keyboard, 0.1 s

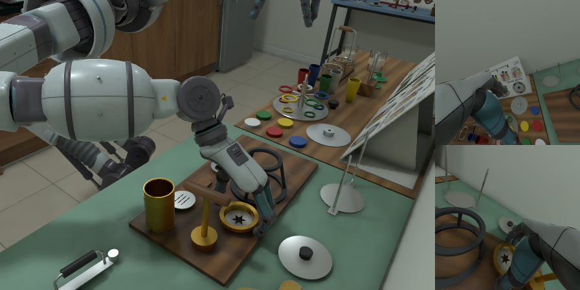R 77 516 541, 0 100 1, 75 0 -66, 92, tips 21 1 154, 34 114 155, 9 114 155. L 179 213 952, 0 100 0, -97 0 24, 119, tips 22 14 152, 30 -130 154, 6 -130 154. Camera 556, 3 55 84, 100 -6 0

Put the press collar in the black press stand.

R> f1
